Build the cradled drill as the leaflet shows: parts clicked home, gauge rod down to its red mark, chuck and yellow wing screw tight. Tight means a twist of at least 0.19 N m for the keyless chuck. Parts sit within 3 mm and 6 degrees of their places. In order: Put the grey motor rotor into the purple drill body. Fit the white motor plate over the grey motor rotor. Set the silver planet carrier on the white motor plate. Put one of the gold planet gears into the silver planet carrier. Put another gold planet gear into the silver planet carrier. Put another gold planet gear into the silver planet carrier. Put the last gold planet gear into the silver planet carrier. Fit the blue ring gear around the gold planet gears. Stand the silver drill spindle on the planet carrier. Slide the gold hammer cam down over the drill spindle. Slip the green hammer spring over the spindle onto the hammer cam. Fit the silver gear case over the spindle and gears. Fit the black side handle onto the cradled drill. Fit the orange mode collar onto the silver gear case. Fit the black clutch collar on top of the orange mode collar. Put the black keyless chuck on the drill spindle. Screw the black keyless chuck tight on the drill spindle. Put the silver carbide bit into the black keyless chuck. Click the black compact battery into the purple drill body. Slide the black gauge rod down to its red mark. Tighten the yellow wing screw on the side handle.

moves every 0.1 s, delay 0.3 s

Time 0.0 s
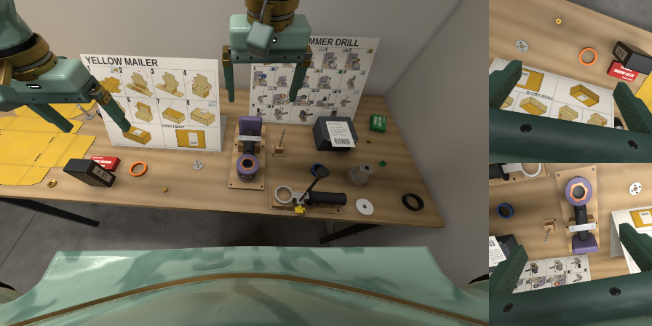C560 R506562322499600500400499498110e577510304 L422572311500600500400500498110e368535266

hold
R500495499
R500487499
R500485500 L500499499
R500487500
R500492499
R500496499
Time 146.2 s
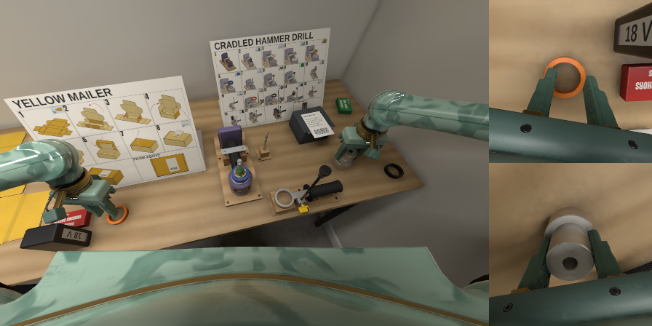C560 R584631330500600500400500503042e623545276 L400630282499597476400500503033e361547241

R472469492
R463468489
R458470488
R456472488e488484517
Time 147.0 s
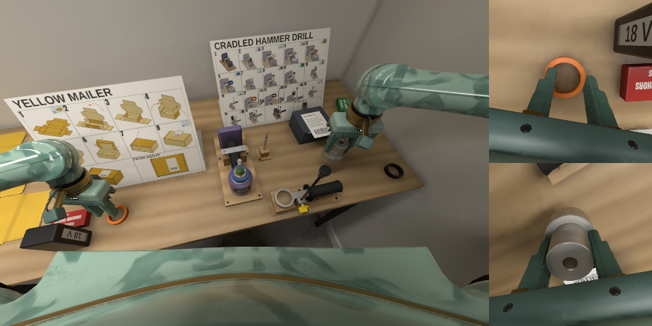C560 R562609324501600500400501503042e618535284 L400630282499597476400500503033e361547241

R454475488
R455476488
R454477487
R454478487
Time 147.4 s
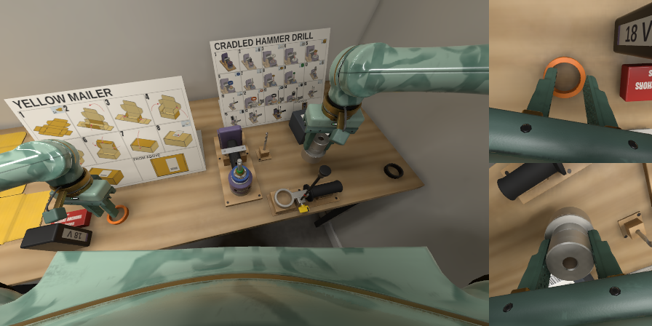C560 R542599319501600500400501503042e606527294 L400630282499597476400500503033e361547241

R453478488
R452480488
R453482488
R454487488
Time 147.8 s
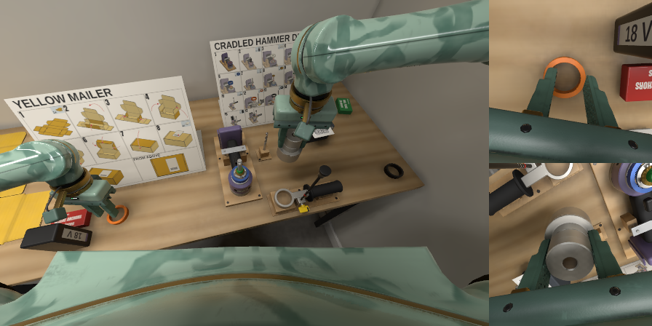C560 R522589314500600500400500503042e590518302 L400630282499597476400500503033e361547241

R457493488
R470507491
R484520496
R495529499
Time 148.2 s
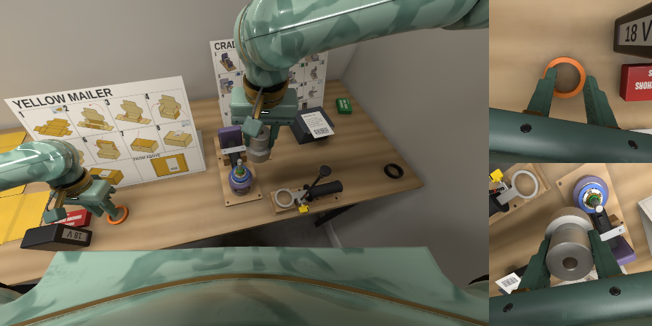C560 R501583308501600500400501503042e570512306 L400630282499597476400500503033e362547241

R500531500e497524506 Le500500500
R500526500e498522505
R500518500
R501508499
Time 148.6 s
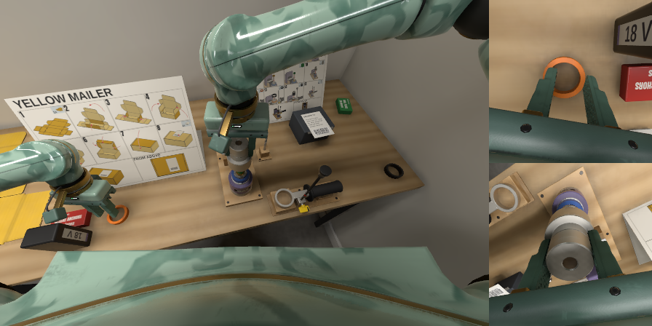C560 R494592306500600500400500503042e565519308 L400630282499597476400500503033e361547241

R501501499
hold
hold
R500501500
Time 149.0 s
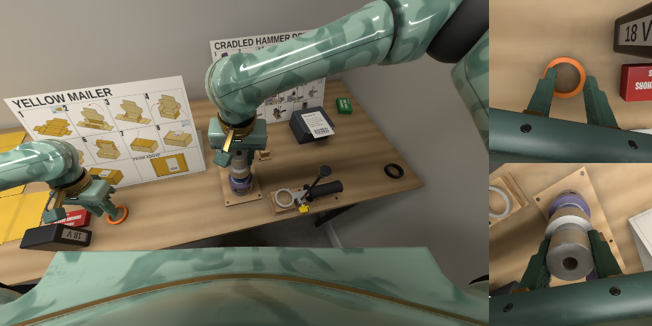C560 R495598306500600500400500503042e565523309 L400630282499597476400500503033e362547241

R501503500
R501504499
R500503499501500500500
R500504500
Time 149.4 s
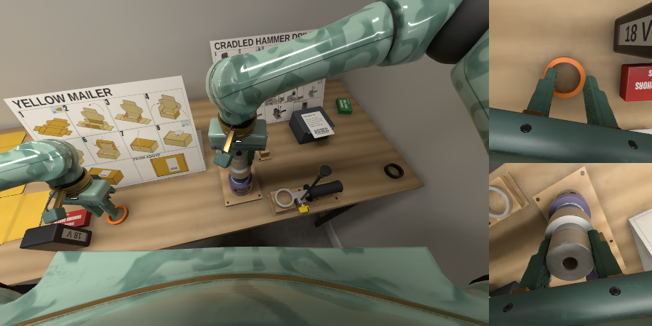C560 R495599306500600500400500503042e565524309 L400630282499597476400500503033e362547241

R500504500
R500504500
R500504499
R501504499
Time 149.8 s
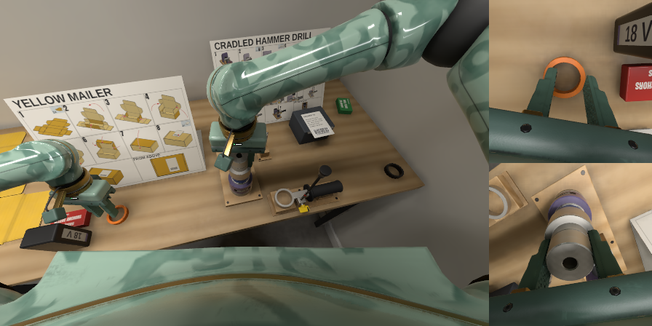C560 R495601306500600501400500503042e565525309 L400630282499597476400500503033e362547241

R501504499
R500504500
R500504500
hold
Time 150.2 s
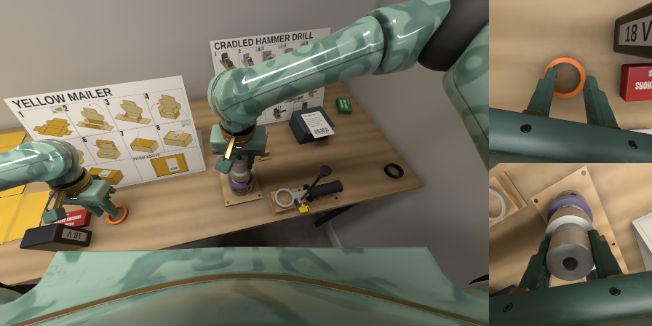C560 R495604306500600501400500503042e565526310 L400630282499597476400500503033e362547241

R500501499
hold
hold
hold
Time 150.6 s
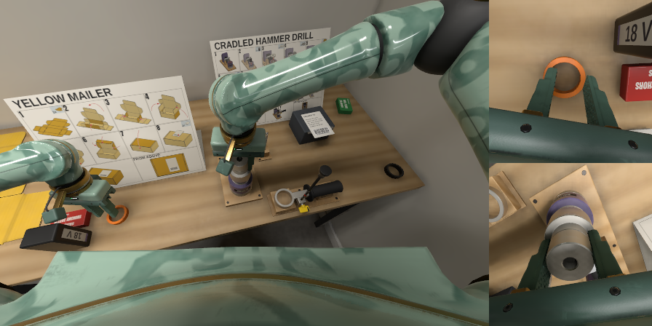C560 R495605306500600501400500503042e564527310 L400630282499597476400500503033e361547241

hold
R500504500
R501509500
R501510499
R500508500
R500507500
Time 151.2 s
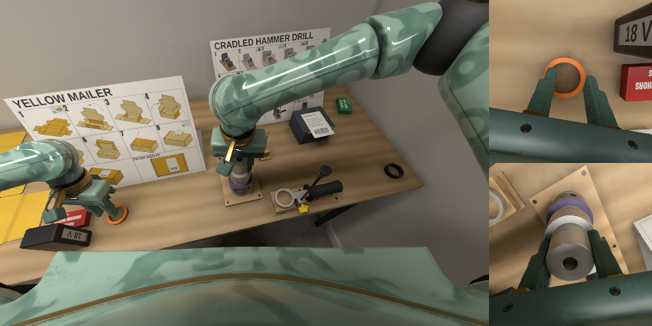C560 R495607306500600501400500503042e564529310 L400630282499597476400500503033e361547241

R500507499
R500508499
R500510500
R500510500
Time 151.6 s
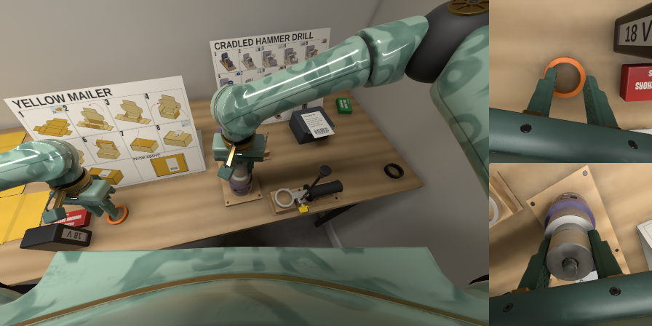C560 R495610307500600501400500503042e564531310 L400630282499597476400500503033e361547242

hold
hold
R500506500
R500503500
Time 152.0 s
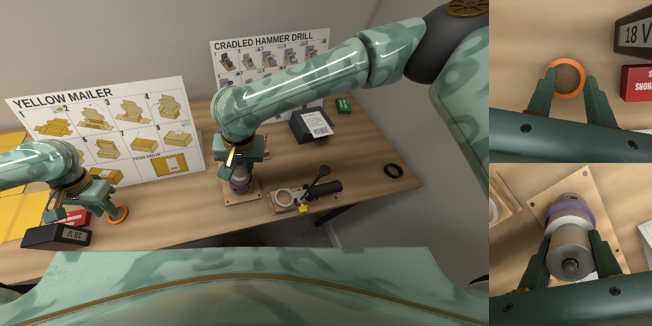C560 R494610307500600501400500503042e563531311 L400630282499597476400500503033e361547242

R500500500
R500498500
hold
hold
hold
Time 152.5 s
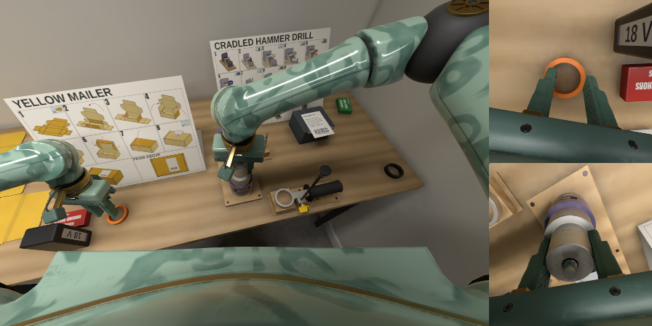C560 R495610306500600501400500503042e564531310 L400630282499597476400500503033e361547241

R500498500500500499511
hold
hold
hold
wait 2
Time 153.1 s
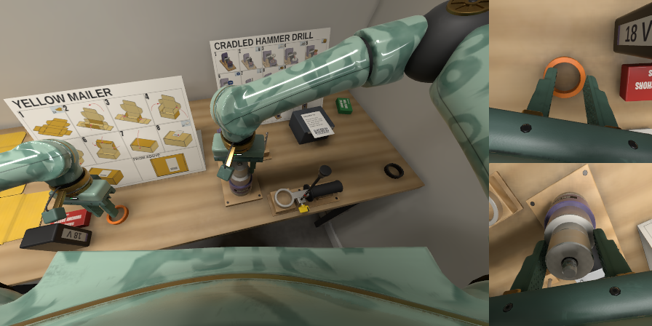C560 R495610306500600501400500503053e563530310 L400630282499597476400500503033e362547241

hold
hold
R501500499
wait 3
R500500500 L510494503502504500514
L520489507503509500500
L529484510505513499500
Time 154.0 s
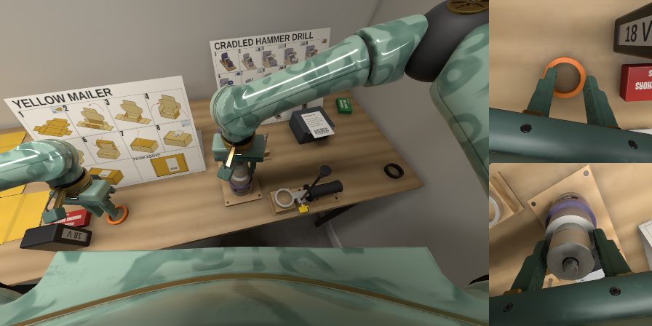C560 R495610306501600501400501503053e563530310 L400630282499597476400500503033e362547241

L535481512506515499500
L539479512506517499500
L539479512506517498500
L538479512506516497500
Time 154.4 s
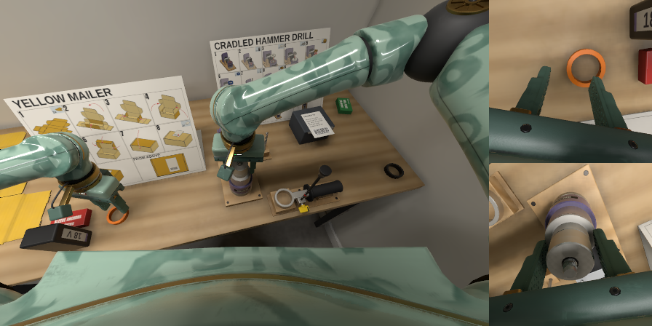C560 R495610306501600501400501503053e563530310 L411623286496598483402500521047e363551246

L539479512506517497500
L539479511506517497500
L540478511505517497500
L540478511505516496500
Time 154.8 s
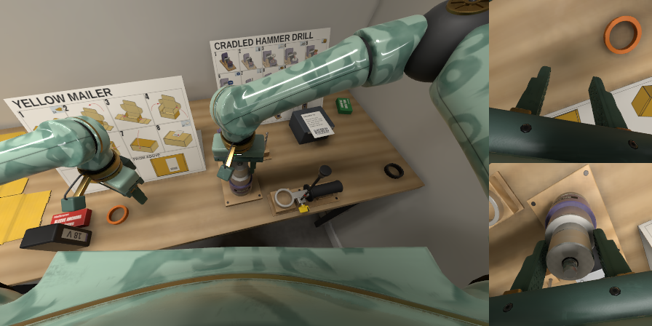C560 R495610306501600501400501503053e563530310 L428614291497600493411500545047e368558258

L539478511505516496500
L539478510505516495500
L540478509505517495500
L540479509504517495500
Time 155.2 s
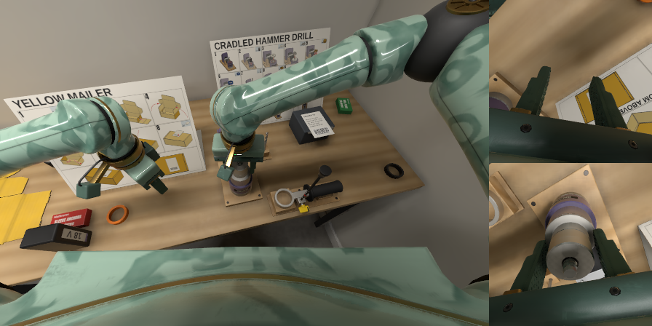C560 R495610306501600501400501503053e563530310 L446605296501600501425500566047e377560274

L540479509504516495500e529501528
L537481508503515495500
L532483507503513495500
L526487505502510496500
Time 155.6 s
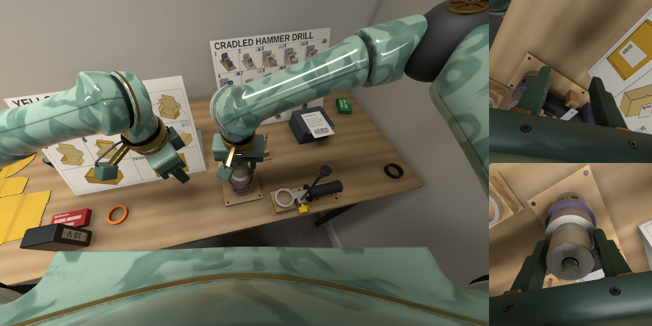C560 R495610306501600501400501503053e563530310 L463595301509599507443500582047e389559287

L520489504501508496500
L516491503501507497500
L510495501
L504498500
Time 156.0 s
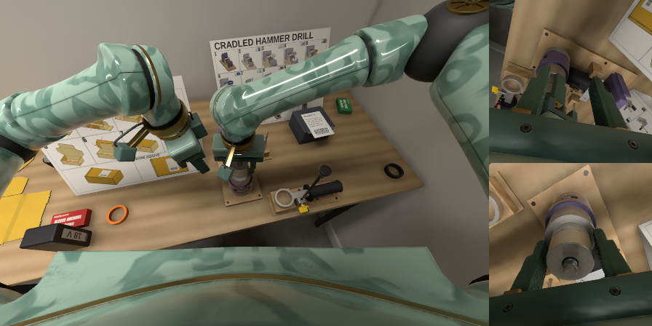C560 R495610306501600501400501503053e563530310 L475589303516598507458500591047e398559294

hold
hold
hold
L492499497
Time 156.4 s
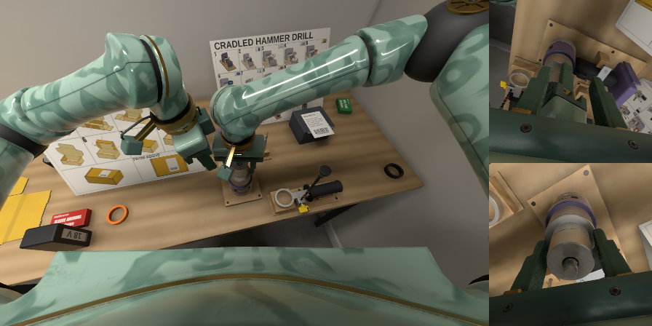C560 R495610306501600501400501503053e563530310 L478588304518598507461500592047e400558296

L482497495e483502489
L474496494
L471496493
L471497492
R501498499 L473497493
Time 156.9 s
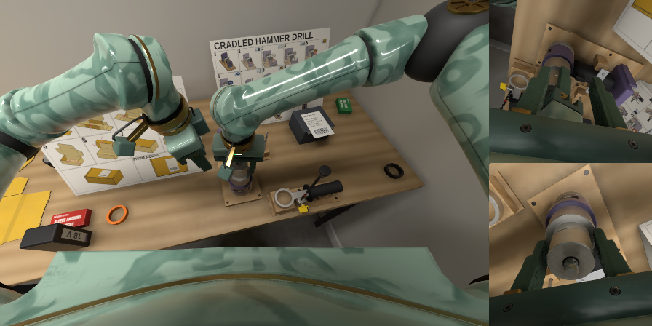C560 R495610306501600501400501503053e563530310 L472587303518598507461500592047e394559291

R501488499 L480497495
R500477500 L487498496
R500468500 L494499498500500500500
R501463499500499500500
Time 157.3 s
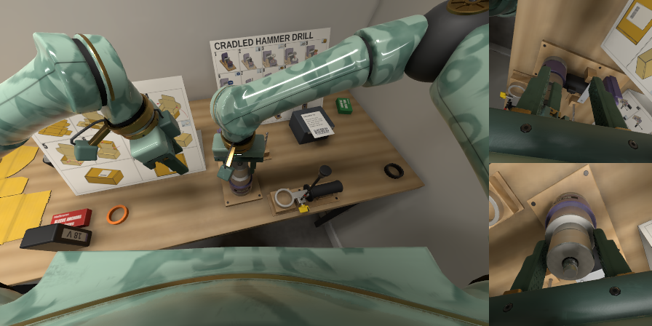C560 R495609306501600501400501503053e564529310 L460586300518598508461500592047e383556283

R505462500500493500500e510480494
R510465500500486500500 L502499500
R516469500501482500500 L511498502500502499500e511504509
R522474499501482500500 L522497505501504499500e519506518
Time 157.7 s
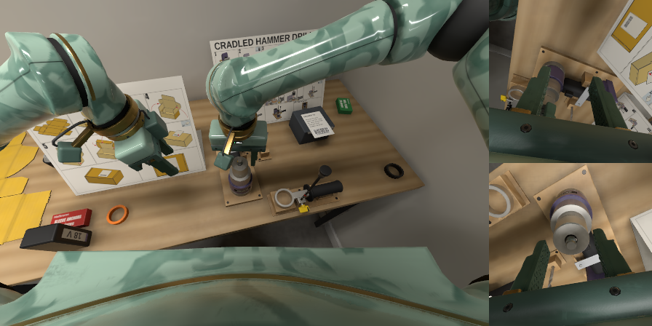C560 R495595306500600501400500501053e566519308 L458586299518598507461500592047e382556281

R526478499501482500500 L530497506501505498500e525504522
R528481499501482500500 L534496507501505498500e528503523
R528484499500482500500 L535495507501505498500e531503523
R528485499500482500500 L535495506501505498500e532503521
